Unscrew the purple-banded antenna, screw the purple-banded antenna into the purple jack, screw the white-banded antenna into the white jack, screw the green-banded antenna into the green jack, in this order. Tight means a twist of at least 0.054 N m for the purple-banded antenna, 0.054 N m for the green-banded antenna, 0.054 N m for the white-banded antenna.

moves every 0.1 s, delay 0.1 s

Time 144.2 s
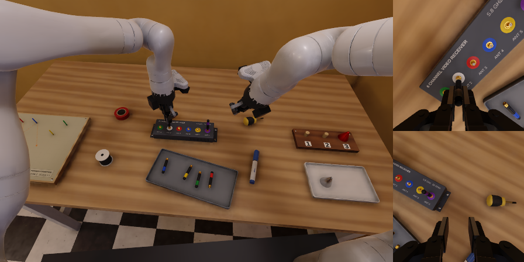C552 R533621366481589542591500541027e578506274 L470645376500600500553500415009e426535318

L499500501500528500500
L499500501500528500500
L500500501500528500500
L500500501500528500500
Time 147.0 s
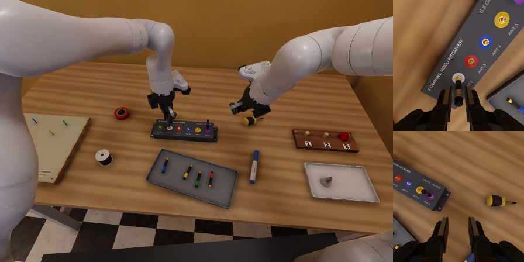C552 R533621366481589542591500541027e578506274 L470645376501600500555500417018e436533313

L500501500500471501500e522500491
L500500500500472501500e514501494
L500500500500472500500
L499501501500472500500
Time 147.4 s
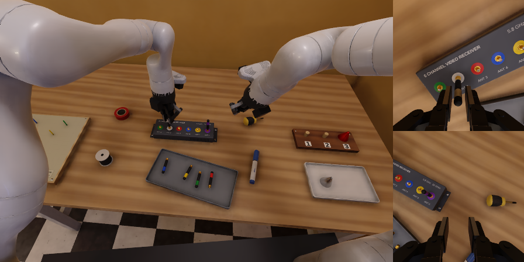C552 R533621366481589542591500541027e578506274 L470645376500600500587500450018e446532309

L500501500500472500500
L500500500500472501500
L499500500500472501500
L501500499500472500500
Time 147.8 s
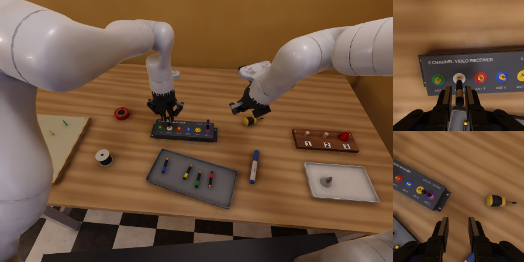C552 R533621366481589542591500541027e578506274 L470645376500600500600500492018e450533307

L500500499500471500500
L500500500500472500500
L500501500500472500500
L500501500500471500500
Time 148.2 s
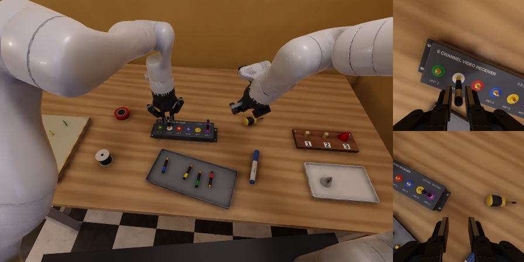C552 R533621366481589542591500541027e578506274 L470645376500600500593500536018e453533306

L500500500500472500500
L500500500500472500500
L500500500500471500500
L500500500500472500500
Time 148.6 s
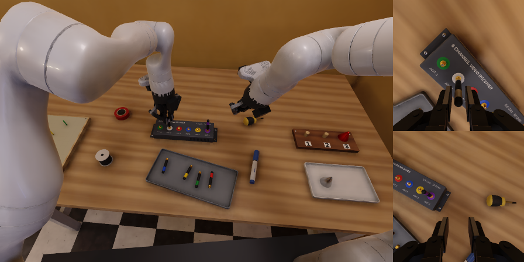C552 R533621366481589542591500541027e578506274 L470645376500600500564500577018e458534304

L500500500500472500500e513505497
L499500500499472501500
L500500500499472500500
L500500500500472500500
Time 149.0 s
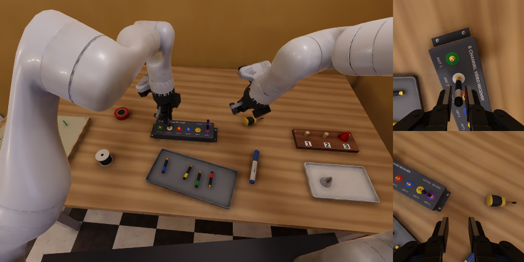C552 R533621366481589542591500541027e578506274 L470645376500600500530500595018e462536303

L500500500500472500500
L500500500500473500500
L500500500500473500500e516509496
L500501499500472500500e525515495
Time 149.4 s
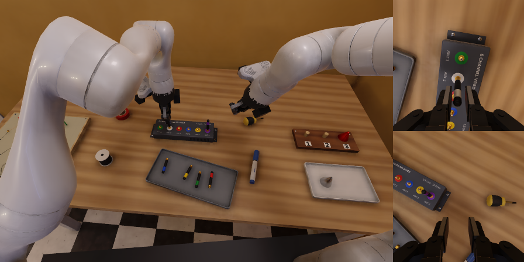C552 R533621366481589542591500541027e578506274 L470645376500600500486500599018e465538302

L500501500500471500500e528519495
L499500501500469500500e528523497
L501501500499467500500e529527498
L501501499500472500500e524525499
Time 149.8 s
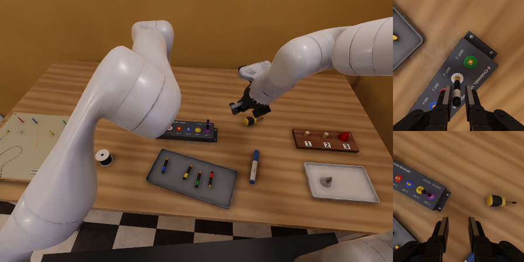C552 R533621366481589542591500541027e578506274 L470645376500600500442500582018e477546300

L500500500500486500500e512514500
hold
hold
L500501500500500500488
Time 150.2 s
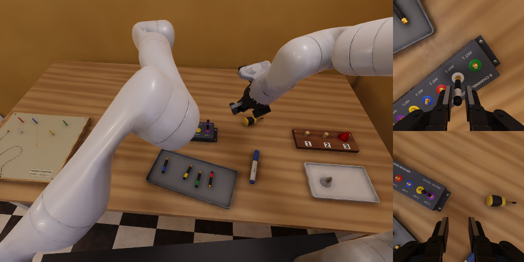C552 R533621366481589542591500541027e578506274 L470645376500600500428500569018e484552300

hold
hold
hold
hold
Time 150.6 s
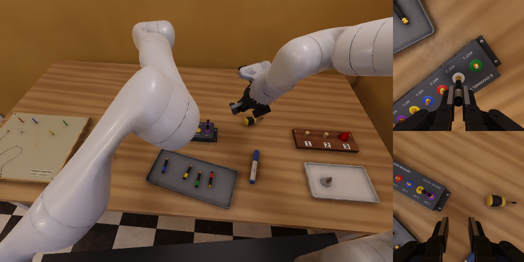C552 R533621366481589542591500541027e578506274 L470645376500600500427500569009e484552300

hold
hold
hold
L499500501500515500500e487486501
L499500500500531500500e474474502
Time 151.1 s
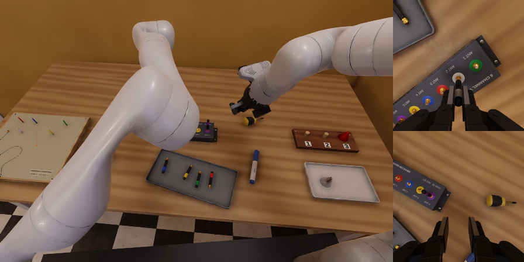C552 R533621366481589542591500541027e578506274 L470645376500600500430500571009e484552300

L499500500500536500500e469472504
L499500500500536500500e466474506
L499500500500537500500e464477507
L499500500500538500500e463480509
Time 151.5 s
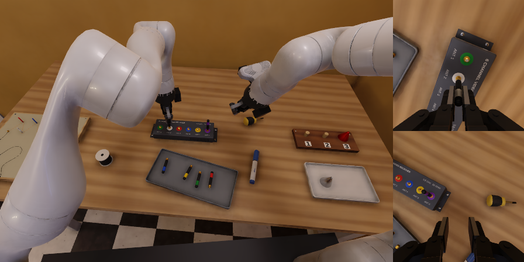C552 R533621366481589542591500541027e578506274 L470645376499600500479500598009e471541301

L499500500500538499500e463484510
L499500500500537499500e463487511
L499500500500537499500e462490513
L499500500500538499500e463494514
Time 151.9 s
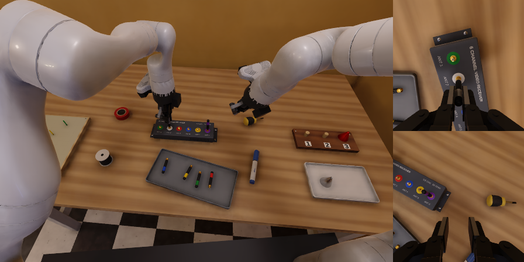C552 R533621366481589542591500541027e578506274 L470645376499600500537500593009e455534305

L499500500499538499500e464497515
L499500500499535499500e467500514
L499500500500531499500e477500510
L499500500500529500500e486501506
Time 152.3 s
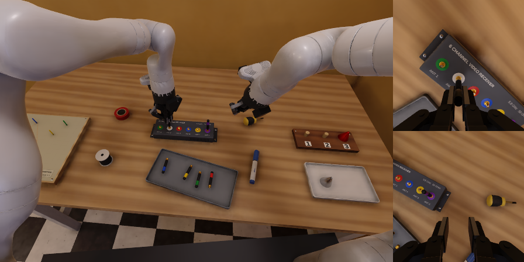C552 R533621366481589542591500541027e578506274 L470645376500600500581500559009e440532311

L500500500500528500500
L499500500500528499500
L499500500500528499500
L499500500499528500500
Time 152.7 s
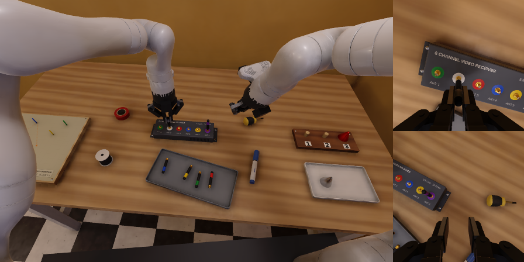C552 R533621366481589542591500541027e578506274 L470645376500600501599500517009e435532313

L500500500499528500500
L499500500500529500500
L499500500500528500500
L499500500500528500500
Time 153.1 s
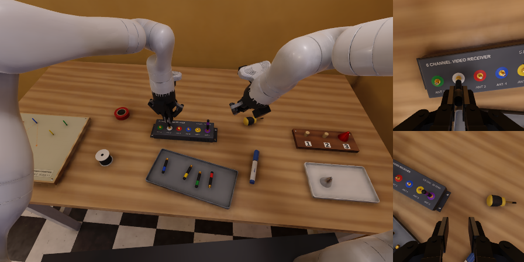C552 R533621366481589542591500541027e578506274 L470645376500600500595500468009e431533316

L499500500500528500500
L499500500500528500500
L499500500500529500500
L499500500500528500500
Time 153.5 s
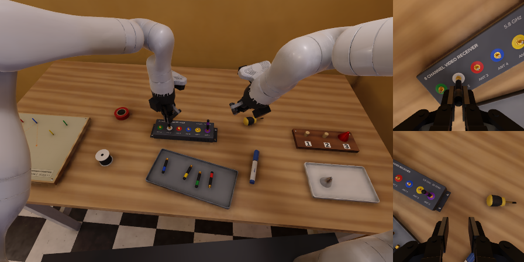C552 R533621366481589542591500541027e578506274 L470645376500600500571500429009e427534317

L499500501500528500500
L499500501500529500500
L499500500500528500500
L499500500500528500500
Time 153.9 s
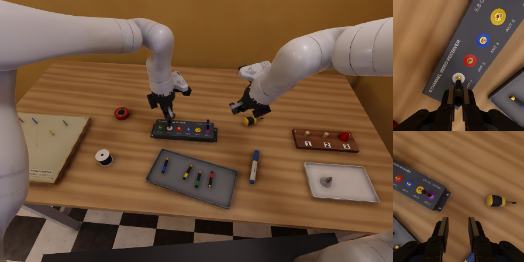C552 R533621366481589542591500541027e578506274 L470645376500600500538500408009e424536319

L499500500500528501500
L499500501500528500500
L499500501500528500500
L499500500500530501500e487509510
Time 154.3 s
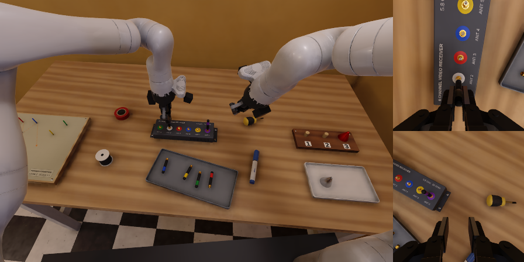C552 R533621366481589542591500541027e578506274 L470645376501600500495500400009e421537321

L499500500500534500500e478517516
L499500500499537500500e473523520
L499500500499537500500e474527521
L499500500499535500500e476529520
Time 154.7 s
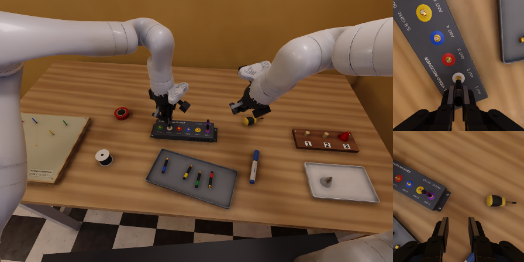C552 R533621366481589542591500541027e578506274 L470645376500600500438500421009e410547329

L499500500499534500500e479532520
L499500501499526500509e485526515
L499500501499511499500e493513507
Le498504502
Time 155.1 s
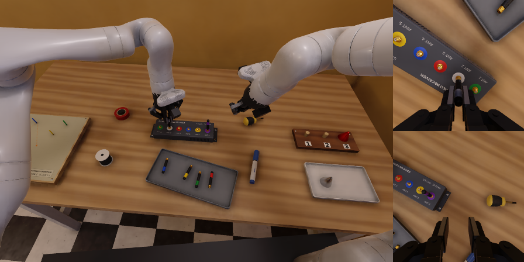C552 R533621366481589542591500541027e578506274 L470645376500600500414500449009e404556335

hold
hold
L502501498500500500500
L501500499500492500500e505492496
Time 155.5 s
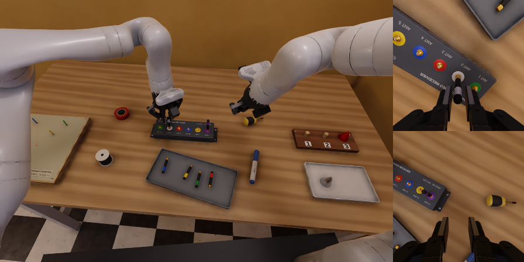C552 R533621366481589542591500541027e578506274 L470645376500600500414500449018e403557335

L501500499500478500500e512479488
L501499500500468500500e518472483
L500500499500465500500e522471481
L500499501500464500500e524472479
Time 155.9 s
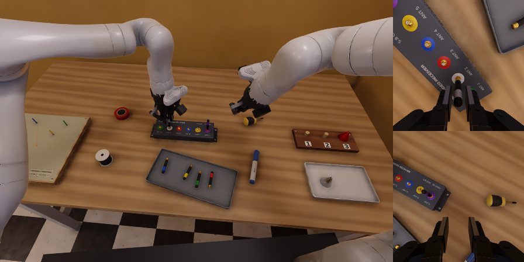C552 R533621366481589542591500541027e578506274 L470645376500600500438500422018e408549331

L500499500500463500500e527475479
L500499500500462500500e529478479
L500499500500462500500e530481480
L500499500501462500500e531485481
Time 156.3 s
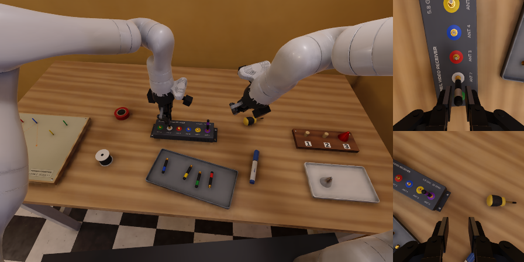C552 R533621366481589542591500541027e578506274 L470645376500600499492499400018e420538322

L500499500501462500500e531487481
L499500500500463500500e532491483
L499500500500464500500e533495484
L500500501501467500500e530497485
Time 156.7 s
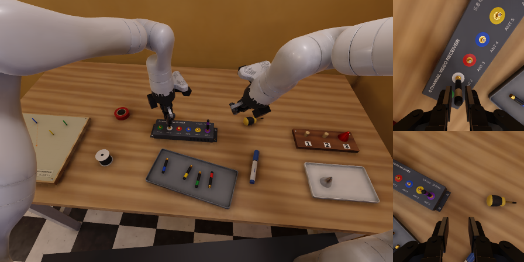C552 R533621366481589542591500541027e578506274 L470645376500600499549499413018e434533314

L500500500500470500500e525499489
L499500500500471501500e518501493
L499500500500472501500e512501495
L501501500500472500500
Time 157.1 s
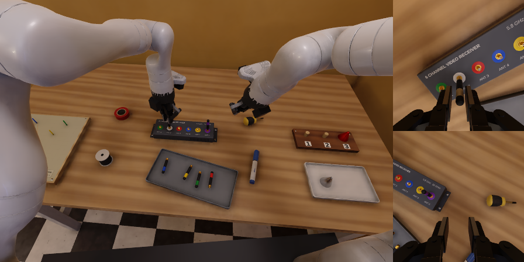C552 R533621366481589542591500541027e578506274 L470645376500600500584500445018e445532309

L499501500500472500500
L500500500500472500500
L500500500500472500500
L500500500500472501500
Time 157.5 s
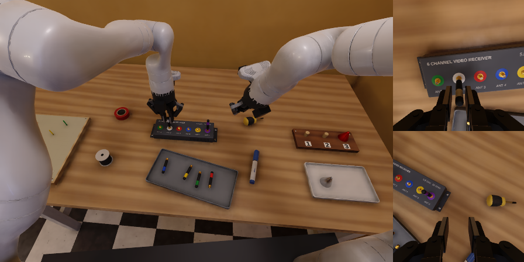C552 R533621366481589542591500541027e578506274 L470645376501600500599499487018e449532308

L500501500500471501500
L501500500500471500500
L499500500500472500500
L499500500500472500500
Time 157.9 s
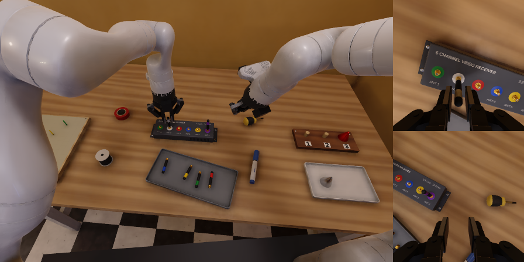C552 R533621366481589542591500541027e578506274 L470645376500600500595500531018e453533306

L500501499500472500500
L500501499500472500500
L501500500500472500500
L500500500500471500500
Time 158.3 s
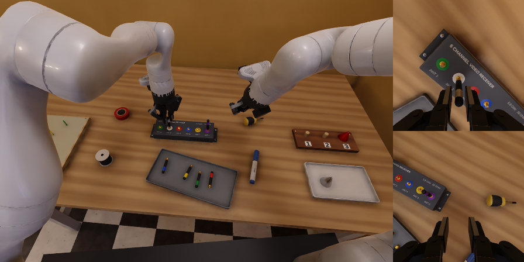C552 R533621366481589542591500541027e578506274 L470645376500600500572500569018e457534305

L500500500500471500500
L500500500500472500500
L500500500500473500500
L500500500499472500500e512506498
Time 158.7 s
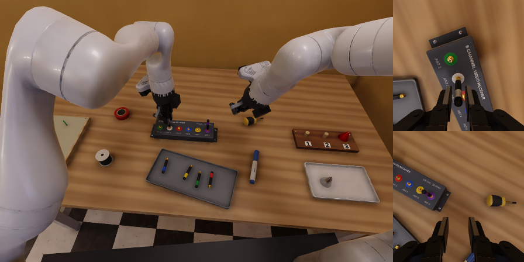C552 R533621366481589542591500541027e578506274 L470645376500600501535499594018e460535303

L500501500499472500500
L501500500500473500500
L500499500500473500500e513506497
L499500500500472500500e520512496
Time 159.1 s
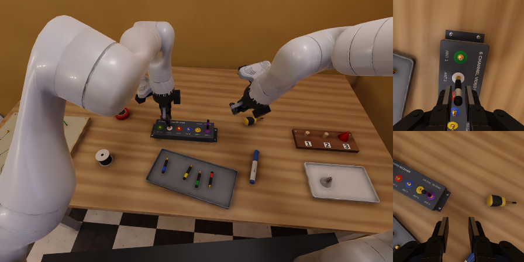C552 R533621366481589542591500541027e578506274 L470645376500600500492500600018e465537302

L500502500500472501500e525517496
L500501500500470500500e528521496
L500500500500468500500e530525497
L499500500500467500500e528528499
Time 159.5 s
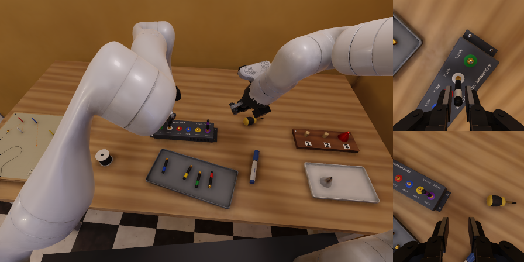C552 R533621366481589542591500541027e578506274 L470645376500600500448500585018e476544300

L501500500500478500500e518520500
L500501500e506508501
hold
L500501500499500500488
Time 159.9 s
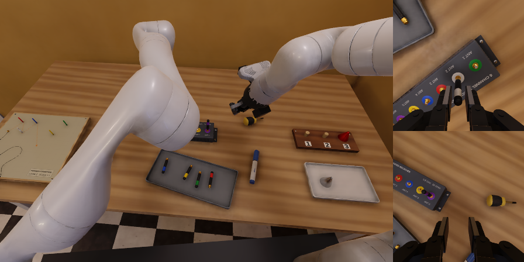C552 R533621366481589542591500541027e578506274 L470645376500600500427500569018e484552299

hold
hold
hold
hold
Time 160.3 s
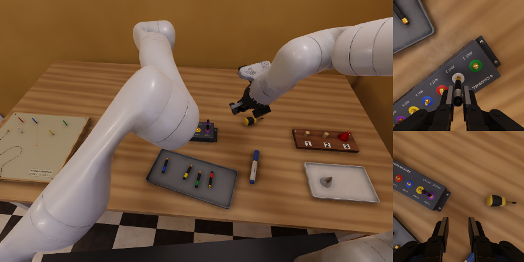C552 R533621366481589542591500541027e578506274 L470645376500600499427500569009e484553300

hold
L499500501501501500500
L499500500501512500500e490488500
L499500500500527500500e476476502
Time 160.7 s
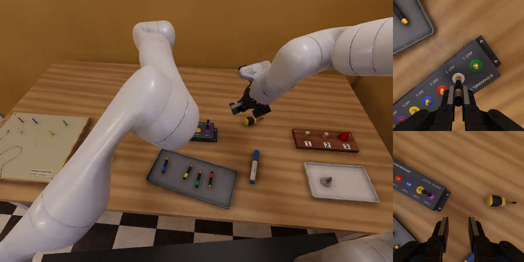C552 R533621366481589542591500541027e578506274 L470645376500600500430500571009e484552300

L499500500500534500500e469472504
L499500500500536500500e465474505
L499500500500538500500e463476508
L499500500500538499500e462480509
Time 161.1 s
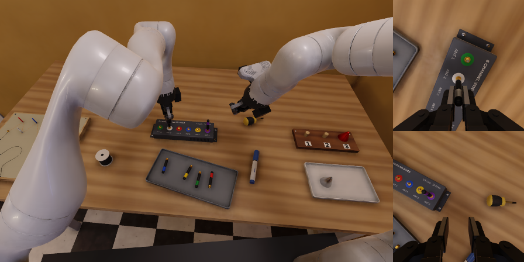C552 R533621366481589542591500541027e578506274 L470645376499600500476500597009e472541301

L499500500500537499500e463484510
L499500500500536499500e463487511
L500500500500534499500e465491512
L500500500500531499500e474495509
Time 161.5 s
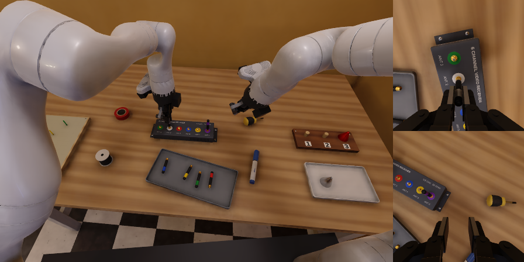C552 R533621366481589542591500541027e578506274 L470645376499600500533500594009e456534305

L500500500500529499500
L500500500500529499500
L500500500500528500500
L500500500500528500500
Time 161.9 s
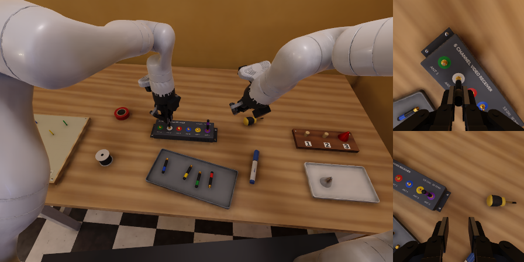C552 R533621366481589542591500541027e578506274 L470645376500600500572500570009e447532308

L500500500499528499500
L499500500499528500500
L500500500500528500500
L500500500500528500500
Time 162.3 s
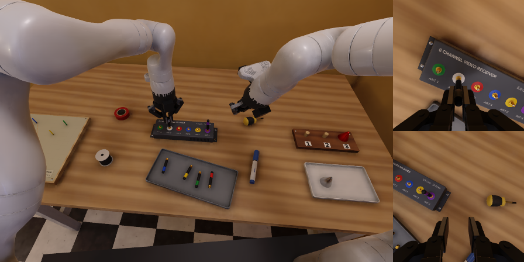C552 R533621366481589542591500541027e578506274 L470645376499600500595500532009e444532310

L499500500500528500500
L499500500500528500500
L499500500500528500500
L499500500500528500500
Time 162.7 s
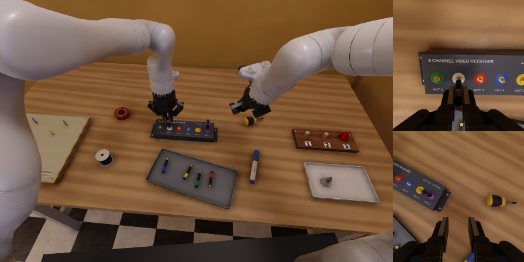C552 R533621366481589542591500541027e578506274 L470645376500600500599500488009e440532311

L499500500500528500500
L499500500500528500500
L499500500499528500500
L499500500499528500500
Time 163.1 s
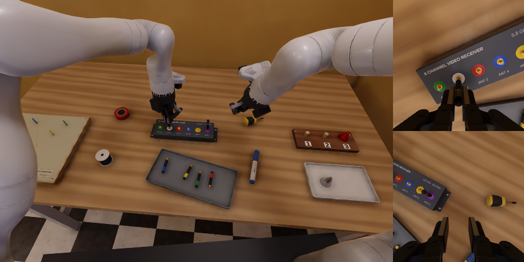C552 R533621366481589542591500541027e578506274 L470645376500600500584500446009e436532313

L499500500500528500500
L499500500500528500500
L499500500500528500500
L499500500500528500500
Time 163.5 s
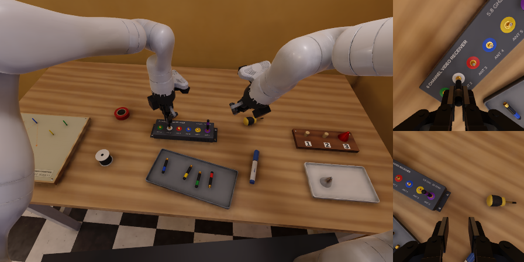C552 R533621366481589542591500541027e578506274 L470645376500600500548500412009e431533315

L499500500500528500500
L499500501500528500500
L499500501500528500500
L499500501500528500500
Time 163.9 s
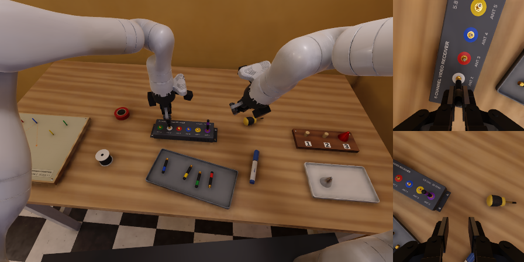C552 R533621366481589542591500541027e578506274 L470645376500600500511500401009e428534317

L499500500500528500500
L499500500500528500500
L499500500500528500500
L499500501500528500500
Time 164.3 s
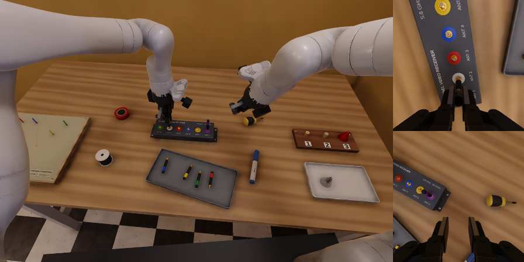C552 R533621366481589542591500541027e578506274 L470645376500600500467500405009e425535319

L499500501500528500500
L500500500500529501500
L500500500500529501500
L500500500500528500500e489508508
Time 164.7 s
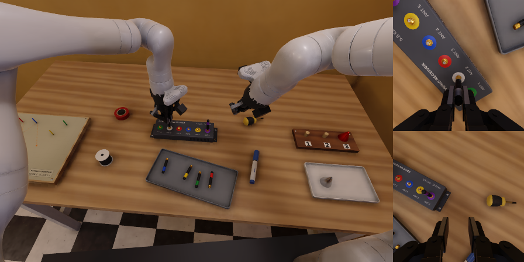C552 R533621366481589542591500541027e578506274 L470645376500600500430500429009e421537321

L500500499499528500500e482513512
L501500499499529500500e479517515
L500500499499530500500e478520517
L500500499499533500500e477525519
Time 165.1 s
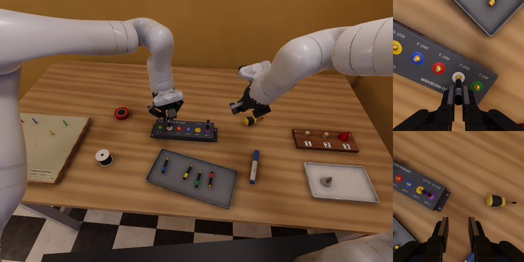C552 R533621366481589542591500541027e578506274 L470645376500600500406500466009e414542326

L500500499500534500500e477529520
L500500500500527500500e483524516
Le493513508
hold
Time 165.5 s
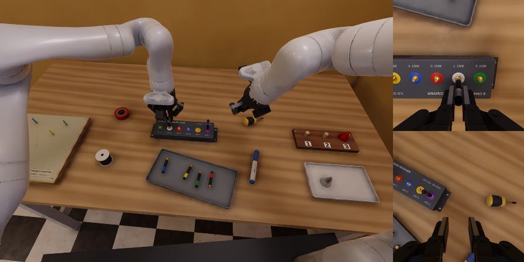C552 R533621366481589542591500541027e578506274 L470645376500600500400500509009e405553333

L499500500500500500500
hold
L499500500500500500509
hold
hold
